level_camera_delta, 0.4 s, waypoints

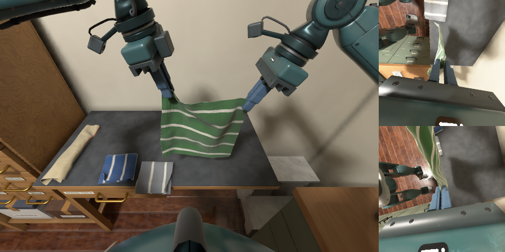R 142 212 313, -41 91 3, 8 0 100, 2. L -50 179 323, 29 95 6, 12 -10 99, 11. Base. Head 0 42. Camera 1380, 0 67 74, 100 0 0

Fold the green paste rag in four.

R534486492498489483502 L517519481488488489495 B500500500
